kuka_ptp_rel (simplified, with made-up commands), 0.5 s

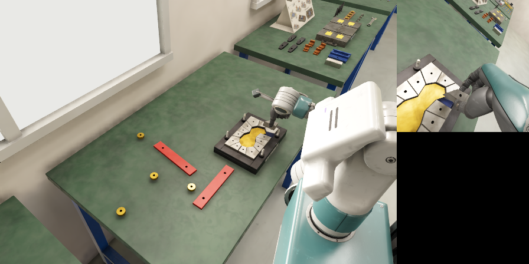R joints 112 132 -107 126 40 -91 86, 205 -591 955, 9 -2 -100, -5 -100 1, 8, tips 15 31 124, 16 63 125, 6 45 63, -10 42 56, -22 42 51. Torso joints 692. Base. Camera 177 309 1696, 26 -67 -69, -92 -38 2

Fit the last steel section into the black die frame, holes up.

PTP_REL {A1 -0.15, A2 0.10, A3 -2.78, A4 -0.51, A5 -1.60, A6 2.01, A7 1.44}
GRIP(0.0)
SET_ring({ring_x -0.1, ring_y 0.7, ring_z -1.1})
